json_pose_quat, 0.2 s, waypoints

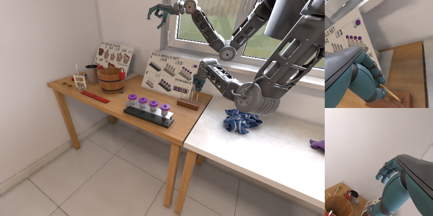R 631 -262 497, 59 -2 -80, 80 -4 59, 60, tips 15 9 124, 24 84 126, 7 84 125, -10 40 66. L 302 -203 142, 2 -9 -100, -33 94 -9, 8, tips 14 -26 124, 21 -49 123, 7 -49 125, -10 -41 59. Base. Camera 320 739 562, 18 -82 -54, -97 -26 6
{"right": {"position": [0.631, -0.262, 0.497], "rotation": [0.225, 0.687, 0.656, 0.217], "gripper": 0.060, "thumb": [0.015, 0.009, 0.124], "index": [0.024, 0.084, 0.126], "middle": [0.007, 0.084, 0.125], "ring": [-0.010, 0.040, 0.066]}, "left": {"position": [0.302, -0.203, 0.142], "rotation": [0.004, -0.168, 0.985, -0.046], "gripper": 0.008, "thumb": [0.014, -0.026, 0.124], "index": [0.021, -0.049, 0.123], "middle": [0.007, -0.049, 0.125], "ring": [-0.010, -0.041, 0.059]}, "base": [0.000, 0.000, 0.000]}

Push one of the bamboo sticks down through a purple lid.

{"right": {"position": [0.631, -0.261, 0.496], "rotation": [0.224, 0.689, 0.655, 0.215], "gripper": 0.059, "thumb": [0.015, 0.010, 0.124]}, "left": {"position": [0.298, -0.194, 0.138], "rotation": [0.009, -0.164, 0.986, -0.044], "ring": [-0.010, -0.041, 0.060]}}
